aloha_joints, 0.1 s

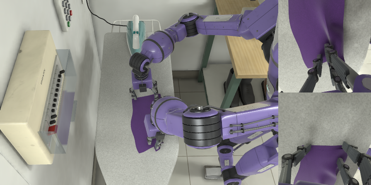R joints 63 48 -47 93 -112 97 136, 540 -158 898, -10 0 -100, -99 -5 10, 91. L joints 116 47 -124 107 -95 44 6, 511 87 902, 11 2 -99, -97 -20 -11, 14. Torso joints 506. Camera 568 683 2072, 0 -59 -81, -100 1 -1
[2.028, 0.815, -2.173, 1.876, -1.662, 0.760, 0.108, 0.11, 1.094, 0.839, -0.821, 1.615, -1.948, 1.687, 2.379, 0.71, 0.506]

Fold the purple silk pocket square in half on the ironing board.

[2.018, 0.809, -2.169, 1.843, -1.649, 0.758, 0.081, 0.11, 1.098, 0.836, -0.821, 1.607, -1.946, 1.689, 2.374, 0.71, 0.506]
